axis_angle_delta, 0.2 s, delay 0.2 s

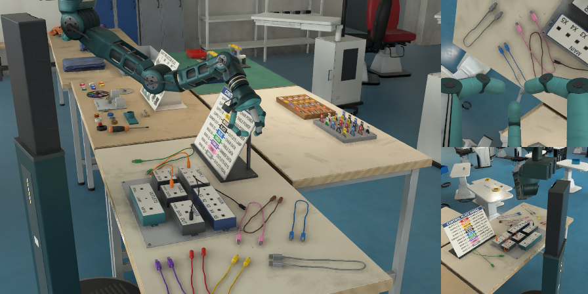R 386 -593 1160, 17 -24 -96, 28 94 -19, 31, tips 0 -23 136, 21 12 137, -21 12 137. Base. Camera -607 -1788 1744, 54 75 -37, 81 -58 0

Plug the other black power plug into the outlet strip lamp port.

position: 0.0 0.0 -2.9; gripper: 3.1; thumb: 0.0 0.0 0.0; index: 0.0 0.0 0.0; middle: 0.0 0.0 0.0
base: 0.0 0.0 0.0
